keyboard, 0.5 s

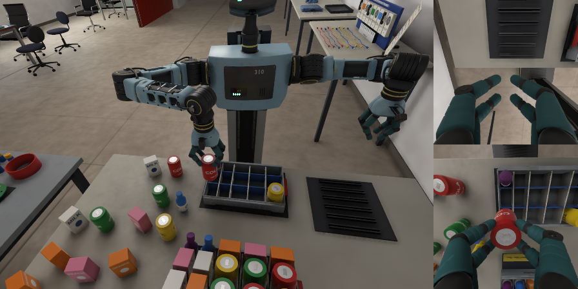R -60 512 515, 0 100 1, 98 0 -17, 28, tips 19 -22 130, 19 23 131, -19 23 131, -19 -23 131. L 485 473 565, 0 100 0, -98 0 18, 14, tips 18 15 131, 19 -15 131, -19 -16 131, -19 15 131. Base. Camera 703, -4 66 75, 100 6 0

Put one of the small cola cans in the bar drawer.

R> d118 s33 x14 L> d1
